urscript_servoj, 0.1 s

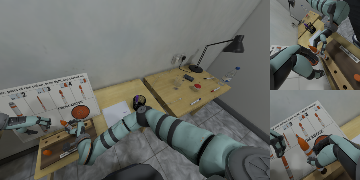R joints 76 2 -98 82 4 -92 -143, 466 219 113, 44 86 -24, 89 -46 0, 14, tips 12 25 104, 17 51 105, 4 52 105. L joints 60 94 -62 112 136 -52 -42, 450 300 168, -1 0 -100, -30 95 0, 30, tips 12 -18 105, 18 -61 105, 4 -61 106. Torso joints 164. Base. Camera 197 -25 616, 62 -26 -74, -31 -95 8
servoj([1.3185, 0.0265, -1.7100, 1.4268, 0.0730, -1.6014, -2.4948]) # right
rq_move(210) # right
set_thumb([0.012, 0.025, 0.104]) # right
set_index([0.017, 0.051, 0.105]) # right
set_middle([0.004, 0.052, 0.105]) # right
servoj([1.0428, 1.6431, -1.0894, 1.9597, 2.3683, -0.9038, -0.7415]) # left
rq_move(160) # left
set_thumb([0.012, -0.018, 0.105]) # left
set_index([0.018, -0.061, 0.105]) # left
set_middle([0.004, -0.061, 0.106]) # left
set_torso([0.164])
set_base([0.000, 0.000, 0.0000])

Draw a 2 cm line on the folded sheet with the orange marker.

servoj([1.3198, 0.0438, -1.6856, 1.4628, 0.0852, -1.6159, -2.4941]) # right
rq_move(254) # right
set_thumb([0.014, 0.042, 0.098]) # right
set_index([0.017, 0.040, 0.101]) # right
set_middle([0.004, 0.045, 0.103]) # right
rq_move(161) # left
set_thumb([0.012, -0.017, 0.105]) # left
